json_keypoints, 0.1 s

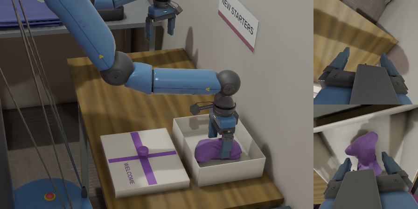R 551 -382 845, 0 0 -100, -8 -100 0, 94. L 587 252 915, 0 0 -100, 96 27 0, 94. Base. Camera -110 -1507 1842, 31 77 -56, 94 -34 4
{"right": {"points": [551.4, -382.5, 965.4, 556.0, -325.5, 845.6, 546.5, -438.7, 845.2]}, "left": {"points": [586.5, 252.3, 1035.3, 641.5, 267.4, 915.3, 531.6, 237.0, 915.3]}, "base": [0.0, 0.0, 0.000]}

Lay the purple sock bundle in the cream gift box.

{"right": {"points": [551.7, -382.5, 988.9, 554.7, -345.5, 869.1, 548.4, -418.8, 868.8]}, "left": {"points": [586.5, 252.4, 1035.3, 641.5, 267.5, 915.3, 531.6, 237.1, 915.3]}}
